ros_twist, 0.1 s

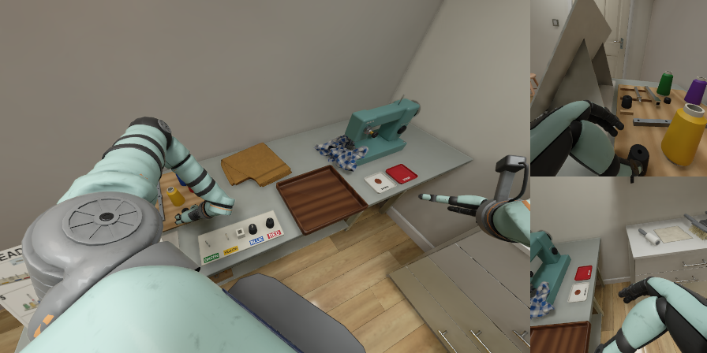R 469 -167 340, 45 59 -67, 49 -79 -36, 81, tips 13 -10 103, 18 89 104, 3 90 105. L 208 507 72, 18 74 -64, 97 -23 0, 46, tips 12 -10 105, 18 -68 105, 3 -69 105. Base. Head 32 47. Camera 81 44 684, 55 36 -76, 53 -85 -2

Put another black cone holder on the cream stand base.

right_twist: {linear: {x: 0.003, y: 0.000, z: -0.001}, angular: {x: 0.00, y: 0.00, z: 0.00}}
right_gripper: {position: 0.081}
right_thumb: {thumb_x: 0.000, thumb_y: 0.000, thumb_z: 0.000}
right_index: {index_x: 0.000, index_y: 0.000, index_z: 0.000}
right_middle: {middle_x: 0.000, middle_y: 0.000, middle_z: 0.000}
left_twist: {linear: {x: -0.001, y: 0.004, z: -0.006}, angular: {x: 0.00, y: 0.00, z: 0.00}}
left_gripper: {position: 0.046}
left_thumb: {thumb_x: 0.000, thumb_y: 0.000, thumb_z: 0.000}
left_index: {index_x: 0.000, index_y: 0.000, index_z: 0.000}
left_middle: {middle_x: 0.000, middle_y: 0.000, middle_z: 0.000}
cmd_vel: {linear: {x: 0.000, y: 0.000}, angular: {z: 0.00}}
head: {pan: 0.00, tilt: 0.00}
